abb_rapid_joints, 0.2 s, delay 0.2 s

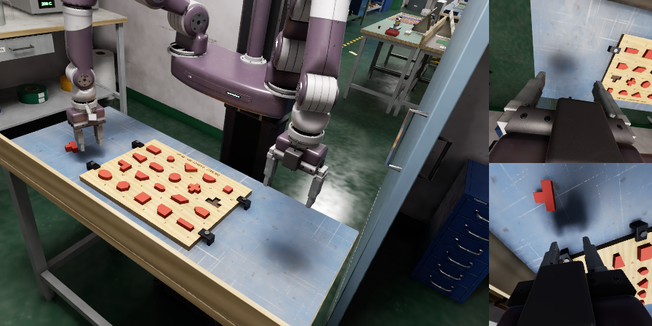R joints 15 59 3 113 4 5 83, 394 -278 62, -1 1 -100, -97 22 1, 47. L joints 32 27 11 112 0 30 -32, 372 380 235, 1 0 -100, 0 -100 0, 94. Torso joints 797. Base. Camera 953 564 682, -74 -38 -55, -54 83 15
T_ROB_R: MoveAbsJ [15.3,59.1,3.5,113.3,4.2,4.8,83.4], vmax, fine, tool0;
T_ROB_R: g_MoveTo 47.1;
T_ROB_L: MoveAbsJ [31.8,26.7,11.3,111.8,0.5,29.8,-32.2], vmax, fine, tool0;
T_ROB_L: g_MoveTo 94.0;
Set_torso [796.6];
Set_base [0.0,0.0,0.0];

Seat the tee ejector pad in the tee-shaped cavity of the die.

T_ROB_R: MoveAbsJ [26.3,63.1,1.3,104.8,-0.3,11.2,82.7], vmax, fine, tool0;
T_ROB_L: MoveAbsJ [31.8,26.7,11.2,111.8,0.4,29.8,-32.1], vmax, fine, tool0;
Set_base [-0.2,0.0,0.0];
